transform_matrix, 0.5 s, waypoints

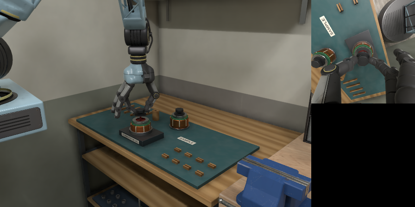R 563 14 136, -1 0 -100, -93 37 1, 28, tips 0 -26 175, 30 94 176, 0 24 177, -30 98 175. Camera -25 -826 497, 59 74 -32, 78 -63 -3
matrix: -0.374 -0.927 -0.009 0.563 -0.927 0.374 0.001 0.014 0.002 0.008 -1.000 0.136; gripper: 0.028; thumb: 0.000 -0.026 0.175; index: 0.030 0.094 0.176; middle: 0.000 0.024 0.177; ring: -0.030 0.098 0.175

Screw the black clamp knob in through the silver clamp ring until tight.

matrix: -0.373 -0.928 -0.008 0.564 -0.928 0.373 0.001 0.014 0.002 0.007 -1.000 0.121; gripper: 0.013; thumb: 0.000 -0.001 0.164; middle: 0.000 -0.015 0.159
